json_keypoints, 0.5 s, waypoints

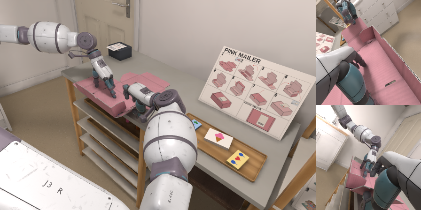R 641 -151 89, 10 51 -86, 18 84 52, 29, tips 24 24 134, 25 92 135, 9 54 93. L 700 94 19, 8 0 -100, -1 100 0, 81, tips 22 11 151, 22 -125 154, 9 -54 93. Base. Camera 135 -665 641, 64 47 -60, 64 -76 9
{"right": {"points": [628.2, -211.8, 191.6, 636.1, -171.4, 76.3, 644.9, -130.6, 101.5], "thumb": [24.3, 23.9, 133.6], "index": [24.5, 91.7, 135.1], "middle": [8.9, 54.5, 92.5]}, "left": {"points": [690.5, 94.5, 138.6, 698.9, 144.8, 18.8, 700.3, 44.0, 19.0], "thumb": [22.0, 11.3, 151.4], "index": [21.6, -125.4, 153.7], "middle": [8.5, -54.3, 93.2]}, "base": [0.0, 0.0, 0.000]}

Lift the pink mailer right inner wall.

{"right": {"points": [657.6, -132.3, 234.2, 658.9, -98.0, 116.6, 661.3, -54.9, 139.4], "thumb": [23.4, 24.7, 133.0], "index": [24.4, 91.7, 135.0], "middle": [8.6, 54.3, 92.0]}, "left": {"points": [691.0, 94.5, 122.3, 698.9, 140.7, 3.8, 699.7, 54.7, 1.5], "thumb": [20.4, 7.7, 151.2], "index": [24.7, -112.6, 156.6], "middle": [8.9, -54.3, 93.0]}, "base": [0.0, 0.1, 0.000]}
